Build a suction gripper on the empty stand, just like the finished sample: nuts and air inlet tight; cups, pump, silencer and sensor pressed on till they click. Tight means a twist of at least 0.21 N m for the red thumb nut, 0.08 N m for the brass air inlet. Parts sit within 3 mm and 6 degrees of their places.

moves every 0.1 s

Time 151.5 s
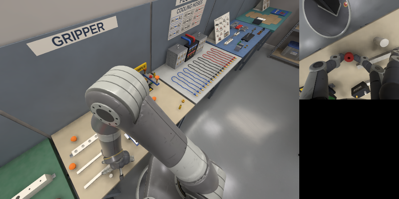C554 R457713281500600500403500477025t500474676i530622660m500522678r470621660e484549286

R500493500i500492506r500493505
R500486500t500510497i500491507m500487496r500495504
R501476500t500509497i500493505r500495503
R501468500500498500500i500493505r500494504
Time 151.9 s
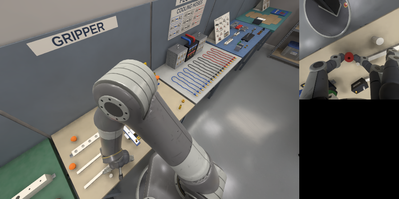C554 R457709281500600500403500477023t500475675i530613667m500522677r470612668e490544288

R500461502500487500500i500496503
R501457503500475500500i500497502r500494503
R502458507499470500500
R502464512499468499500i500499500r500496502
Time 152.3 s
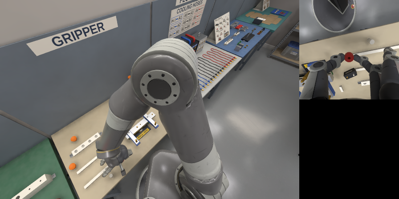C554 R457691282499600500412499453023t500476675i530607671m500522678r470604672e509535289

R502468516499467499500r500494503
R503475522499466500500i500498501r500494503
R505485529499464500500i500495503m500486495
R506492535499463500500i500494503r500496501
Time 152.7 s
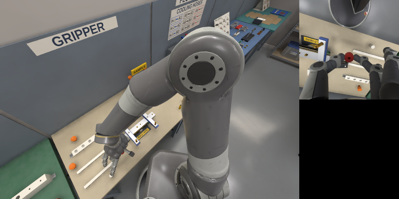C554 R459678290499600499446499416023t500476675i530606671m500522678r470598675e522532293

R506496540500461500500
R507499542500460500500
R508501544500461499500i500496502
R508502547500461500500
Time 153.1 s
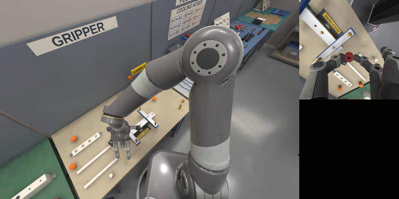C554 R462677310500600498510498401023t500476675i530600674m500522678r470595676e531537306

R507506540500468500500
R505512524501479500500
R501513510501489500500
R499510503501496500500
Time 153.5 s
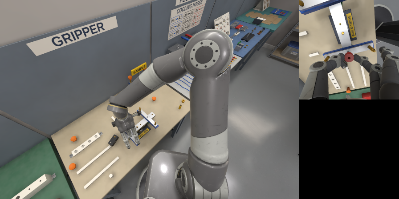C554 R464681322501600498543498410023t500476675i530597676m500522678r470595676e534544315

R500506500
hold
hold
hold
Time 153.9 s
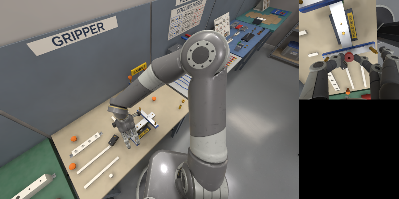C554 R464683322501600498545498411023t500476675i530597676m500522678r470595676e534544315

hold
R500500501
R500502502
R500506501
R500509500
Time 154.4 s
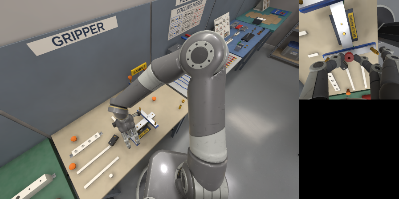C554 R464684323501600498545498410023t500476675i530597676m500522678r470595676e533545316

R500506499
hold
hold
R500501500500507500500t500510497i500499500m500484494
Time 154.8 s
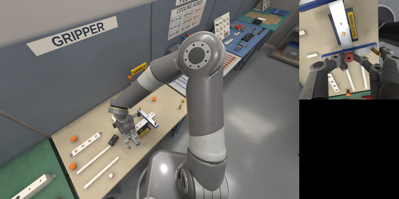C554 R464685322501600498545498410023t500476675i530597676m500522677r470595676e532545317

R500501500500518500500t500513496m500479492
R501501500500534500500t500514495i500499500m500478491e489491487
R501501500500548500500i500499500
R500501500500554500500
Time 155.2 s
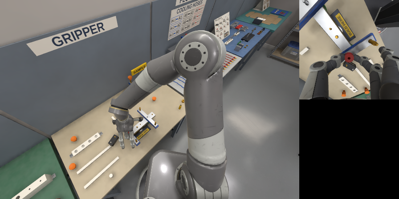C554 R464686322500600498509498400022t500476675i530595676m500521677r470595676e529542312

R501501500500555500500r500500501
R501501500500555500500
R500500499500556500500
R500500499500556500500
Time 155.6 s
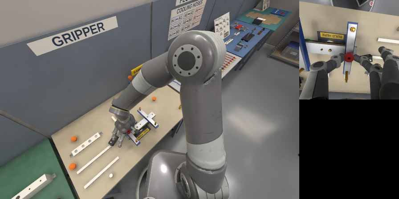C554 R464686322499600499432498427022t500476675i530595676m500521677r470595676e524539306

R501501500500555500500
R500501500500554501500
R500501499500555501500
R500500499500555500500
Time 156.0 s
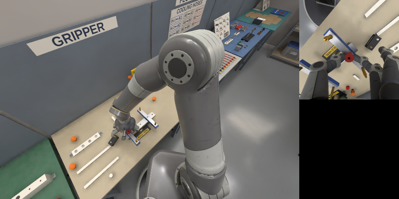C554 R464686322498600501401497513022t500476675i530595676m500521677r470595677e518536299

R500501500500554500500
R500501500500555500500
R500500500500556500500
R500501500500557500500
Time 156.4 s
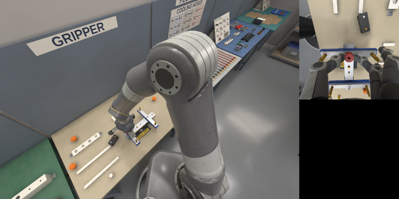C554 R464686322499600502436498577022t500476675i530595676m500521677r470595677e512535292

R500501500500557500500
R500500500500557500500
R500501500500557500500
R500501500500557500500
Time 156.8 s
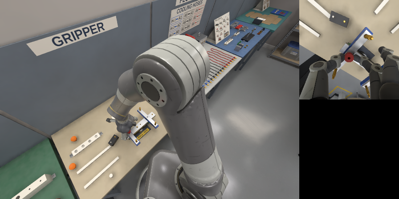C554 R464686322501600502518498598022t500476675i530595676m500521677r470595677e507535287

R500500500501558500500
R500501500501557500500
R500501500500557500500
R500500500500557500500
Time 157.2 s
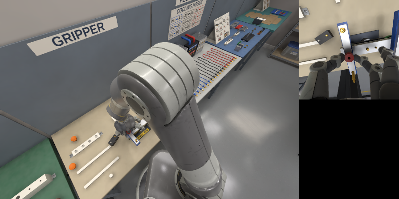C554 R464686323502600501592498539022t500476675i530595676m500521677r470595677e501535282

R500500500500557500500
R500499500500557500500
R501498500500557500500
R501498500500546500500
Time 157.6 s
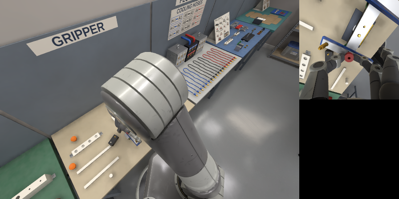C554 R464686322501600499589498454022t500476675i530595676m500521677r470595677e497536276

R500498500500523499500
hold
hold
R501498499t500511496m500482493
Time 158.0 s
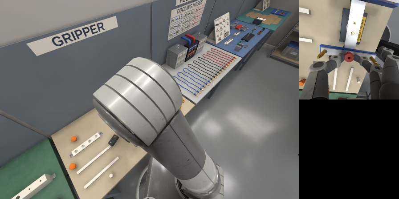C554 R464686322502600498577497437022t500476675i530595676m500521677r470595677e495537275

R501498499500499501500t500504499m500493498
R501498499500494501500t500499500m500501500
R501498499500486500500t500498500m500502500
R501499500500470500500t500498500m500503500
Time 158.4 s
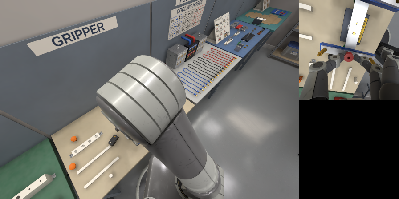C554 R464685322501600498581498442025t500474676i530595676m500522678r470595677e496536275

R501500500501454500500t500497500m500504500
R501500500501448501500
R500500500500447501500t500498499
R500500501499446501500i500510495m500502500r500510495
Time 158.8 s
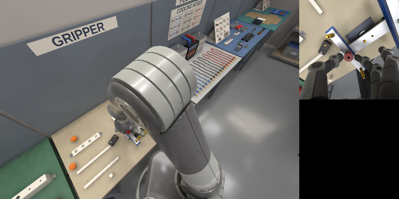C554 R464685322501600501599499517032t500471676i530595676m500526678r470595677e501535280

R500500501499447500500t500499500i500517491m500502500r500517491
R500500501500447501500i500517490r500517490
R500500500500447501500t500499501i500516489r500513491
R500500500499447500500i500513490m500501500r500507495
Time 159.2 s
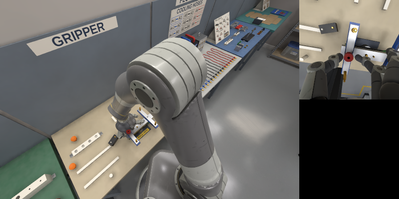C554 R464685323500600501555500584035t500469676i530613666m500528678r470611668e506534285

R500500500499446500500i500510493r500508494
R499500500500447500500i500506495
R500500500500447500500i500503497r500505496
R500500500500447500500r500505496
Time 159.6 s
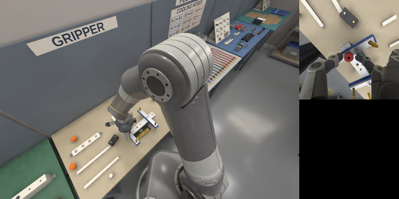C554 R464685323500600500475500597037t500469676i530621660m500529678r470619662e510535291

R500500500500447500500i500503497r500505495
R500500499499447500500i500503497r500505495
R500500499499446500500i500503497r500505496
R500500500500447500500
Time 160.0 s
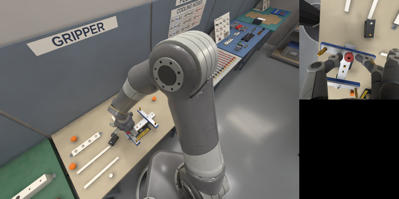C554 R464685322500600500417500556037t500469676i530619662m500529678r470620661e515536296

R500500500500447500500i500503497
R500500499500447500500i500503497
R500500500500447500500
R501500500500447500500
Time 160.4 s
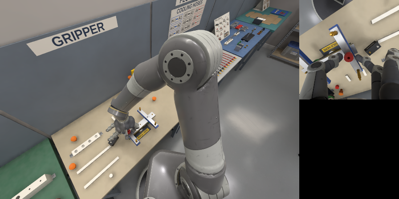C554 R464685322500600500405500468037t500469676i530616664m500529678r470625657e519537301

R500500499500447500500
R501500499500447500500i500506495
R501500500500447500500
R501500500500447500500
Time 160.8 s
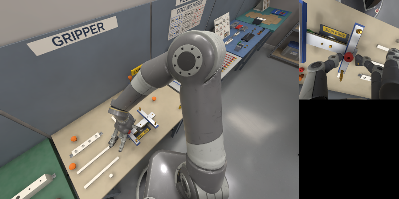C554 R464685322500600500459500409037t500469676i530617663m500529678r470625656e525539307

R500500500500447500500i500505496
R500500500500447500500i500505496
R501500500500451500500i500505496
R501500500500470500500i500504496
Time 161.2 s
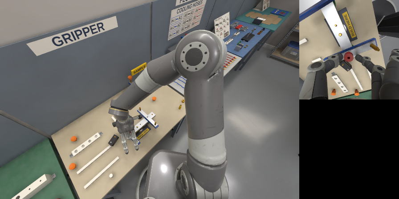C554 R464685322500600500537500407037t500469676i530622659m500529678r470625656e530543313

R500500500500490500500
Ri500503497
Ri500505496
Rt500505500i500503497m500496500
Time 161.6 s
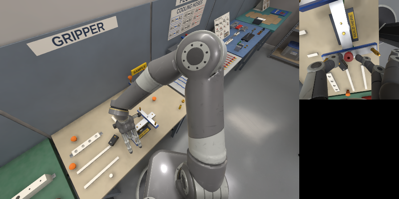C554 R464685322500600500545500411037t500469676i530622659m500529678r470625656e530543314

Ri500502498m500490500
R500500500500501500500t500505500
Rt500501500m500495500
R500500500500501500500t500504499m500497499r500499501
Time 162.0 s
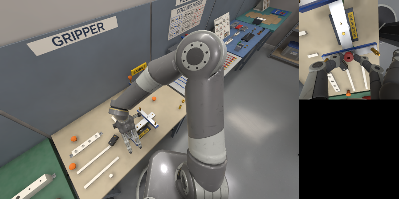C554 R464685322500600500544500410027t500472676i530625657m500523678r470625656e530543313

R500500500500501500500t500510497i500495505m500488495r500495505
R500500500500505500500t500515495i500493506m500479492r500493506
R500500499500524500500t500516494i500493506m500478491r500492507
R500500499500544500500t500516494i500492506m500477491r500490507
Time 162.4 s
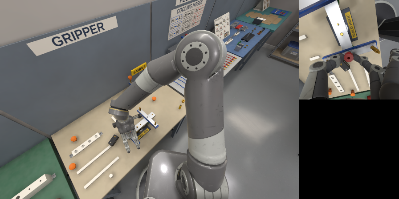C554 R464685322500600500529500404024t500474676i530619662m500521678r470617664e529542312

R499500499500553500500i500492506r500493505
R499500500500555500500i500492506r500494504
R499499500500555500500i500492505r500492505
R499500500500554500500i500492505
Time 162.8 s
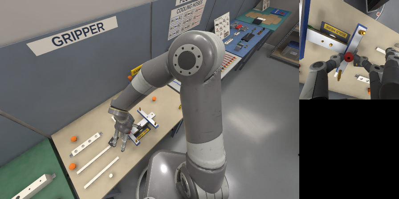C554 R464686322500600500449500414024t500474676i530609669m500521678r470609670e524539307

R500500500500554500500r500494504
R500499500500554500500i500494503r500495503
R500499500500554500500
R500500501500554500500i500495502r500499500
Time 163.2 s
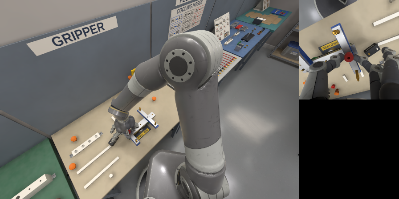C554 R464686322500600500405500470024t500474676i530602673m500521678r470602674e519537301

R500500501500554500500i500495502r500499500
R500499500500554499500i500495502r500499500
R500500500500554499500i500496502r500497501
R501500500500554500500r500496502
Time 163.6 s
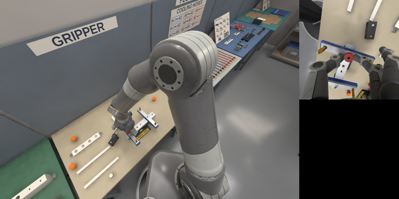C554 R464686322500600500419500559024t500474676i530596676m500521678r470599674e514536295

R501499500500554500500
R501500500500554500500r500496502
R501500500500554500500
R501499500500554500500
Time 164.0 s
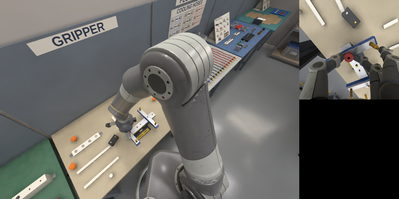C554 R464686323500600500490500599024t500474676i530595676m500521678r470595676e510535290

R501500500500554499500
R501500500500554499500
R501499499500554500500
R501500499501554500500
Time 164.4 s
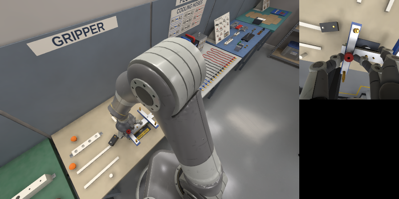C554 R464686323500600500567500574024t500474676i530595676m500521678r470595677e505535285

R501500499500554500500
R501499499500554500500
R501500499500554500500
R500500499500554500500
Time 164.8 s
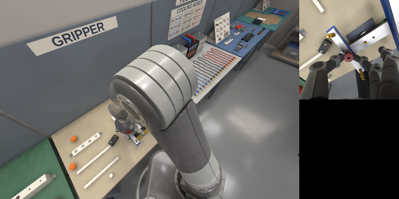C554 R465686322500600500600500501024t500474676i530595676m500521678r470595677e500535279

R500500499500554500500
R500500499500550500500
R500499499500531500500
hold
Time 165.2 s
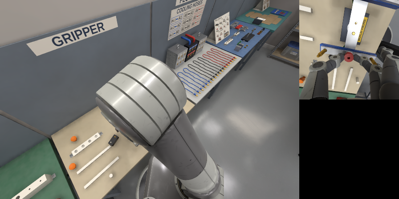C554 R464686322500600500579500439024t500474676i530595676m500521678r470595677e496536275

hold
hold
Rt500508498m500488496
R500500499500499500500t500501500m500499500
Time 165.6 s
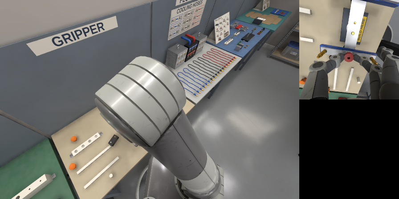C554 R464686322500600500577500437024t500474676i530595676m500521678r470595677e496536274

R500500500500494500500t500498500m500501500
R500500500500486500500t500497500m500502500
R500500500500470500500t500496500m500503500
R501500500501455500500m500504500
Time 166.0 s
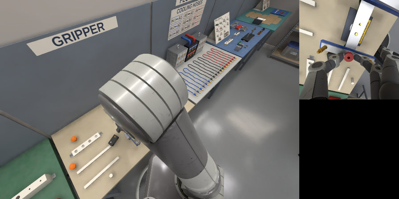C554 R464686322500600500587500450029t500471676i530595676m500524678r470595677e497536276

R501500501500448500500t500499500m500503500
R500499501500446500500t500499500i500515492m500503500r500515492
R500499501500446500500i500517491m500502500r500522487
R500500500500447500500i500520487r500522486
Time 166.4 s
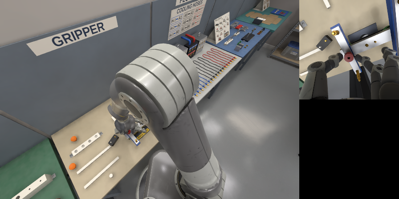C554 R464686322500600500593500537035t500469676i530606671m500528678r470607670e502535281

R500500500499447500500i500516489m500501500r500514490
R500500501499446500500i500513490r500509492
R500500501500447500500r500506495
R500500500500447500500i500503497r500504496
